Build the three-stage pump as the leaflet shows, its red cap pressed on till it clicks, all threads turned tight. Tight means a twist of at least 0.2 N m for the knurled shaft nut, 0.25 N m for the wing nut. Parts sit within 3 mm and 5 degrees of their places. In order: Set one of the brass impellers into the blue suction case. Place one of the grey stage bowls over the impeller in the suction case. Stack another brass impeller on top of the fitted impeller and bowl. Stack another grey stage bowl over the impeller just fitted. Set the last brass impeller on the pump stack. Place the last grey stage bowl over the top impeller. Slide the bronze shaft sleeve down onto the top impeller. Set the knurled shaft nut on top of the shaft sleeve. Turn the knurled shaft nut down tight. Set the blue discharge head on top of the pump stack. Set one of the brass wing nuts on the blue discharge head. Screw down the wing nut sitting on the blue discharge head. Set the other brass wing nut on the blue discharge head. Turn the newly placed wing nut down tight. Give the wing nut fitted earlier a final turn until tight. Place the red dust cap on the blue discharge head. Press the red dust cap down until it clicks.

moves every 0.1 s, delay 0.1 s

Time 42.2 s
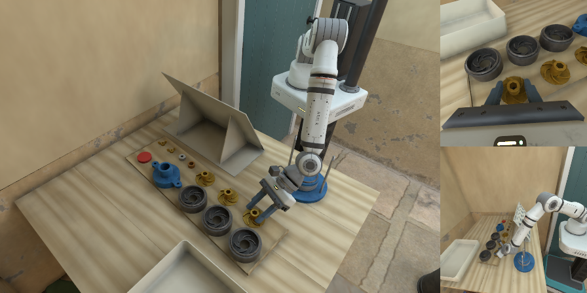C542 R520686376432566468458500591042e573575454

R500499500500500500463
hold
hold
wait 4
R507490504500496501500
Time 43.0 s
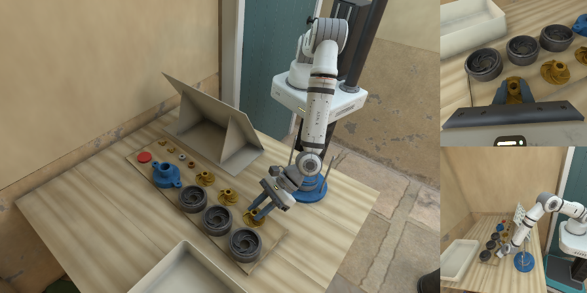C542 R520686376432566468458500591026e573575454

R514478508500493501500
R523465514500491500500
R527458518500492500500
R530456521500493500500
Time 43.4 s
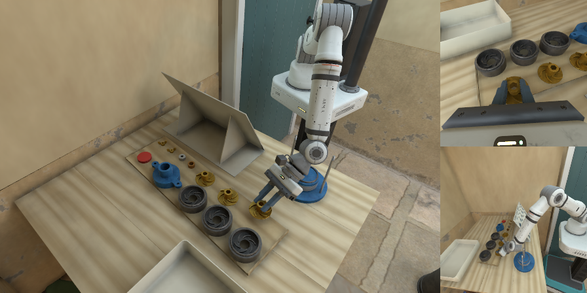C542 R526677380435566462450500586026e575567458

R531456521500493500500
R533457522500493500500
R533458523500494500500
R534461525500495500500
